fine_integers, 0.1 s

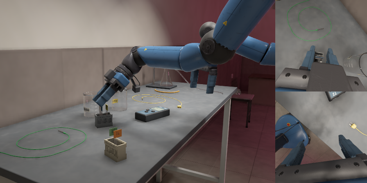R 499 11 121, 7 4 -100, 97 -23 6, 94. L 642 406 96, 18 69 -70, 97 -25 0, 35. Base. Camera -133 842 302, 77 -61 -19, -62 -78 0
49854,1087,12129,24548,19401,1328,9400,64163,40578,9577,-20048,-15463,-8401,3505,0,0,0

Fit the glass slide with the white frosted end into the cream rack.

49828,1075,12139,24547,19401,1334,9400,64102,40571,9363,-20011,-15504,-8385,3355,-3,-5,-1
